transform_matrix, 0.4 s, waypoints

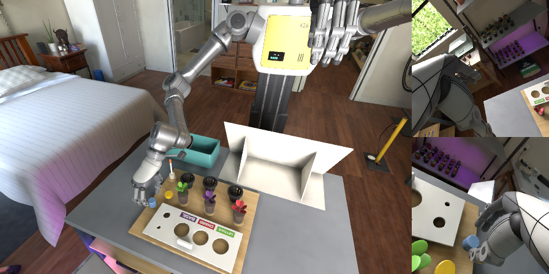R 732 -441 63, 0 0 -100, 91 -42 0, 41, tips 14 22 134, 26 79 135, 7 79 135, -11 43 71. L 675 -35 573, 0 0 -100, -100 0 0, 104, tips 9 10 133, 25 -112 135, 6 -113 135, -11 -113 131. Base. Camera 1154 -154 681, -78 -17 -60, -21 98 0
right matrix: 0.416 0.909 -0.003 0.732 0.909 -0.416 0.000 -0.441 -0.001 -0.002 -1.000 0.063; gripper: 0.041; thumb: 0.014 0.022 0.134; index: 0.026 0.079 0.135; middle: 0.007 0.079 0.135; ring: -0.011 0.043 0.071
left matrix: 0.001 -1.000 -0.003 0.675 -1.000 -0.001 0.002 -0.035 -0.002 0.003 -1.000 0.573; gripper: 0.104; thumb: 0.009 0.010 0.133; index: 0.025 -0.112 0.135; middle: 0.006 -0.113 0.135; ring: -0.011 -0.113 0.131
base: 0.000 0.000 0.000

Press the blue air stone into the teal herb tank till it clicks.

right matrix: 0.416 0.909 -0.002 0.732 0.909 -0.416 0.000 -0.442 -0.001 -0.002 -1.000 0.056; thumb: 0.013 0.022 0.135; middle: 0.007 0.078 0.135
left matrix: 0.001 -1.000 -0.001 0.674 -1.000 -0.001 0.003 -0.035 -0.003 0.001 -1.000 0.574
